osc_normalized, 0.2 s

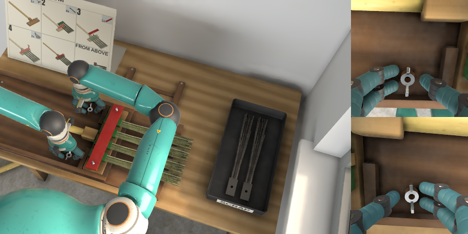R 526 -37 19, 0 1 -100, 10 99 1, 26, tips 0 -22 146, 12 21 146, -12 21 146. L 345 3 18, 0 0 -100, -25 -97 0, 28, tips 0 22 145, 12 -22 146, -12 -22 146. Base. Camera -141 -347 1269, 47 0 -88, 7 -100 4

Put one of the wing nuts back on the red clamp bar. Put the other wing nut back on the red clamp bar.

[0.000, 0.000, 0.000, 0.000, 0.000, 0.000, 0.61, 0.000, 0.016, 0.000, 0.000, -0.007, 0.000, 0.000, -0.008, 0.000, 0.004, 0.000, 0.000, 0.000, 0.000, 0.000, 0.78, 0.000, -0.026, -0.005, 0.000, 0.028, -0.006, 0.000, 0.020, -0.002, 0.000, 0.000, 0.000]
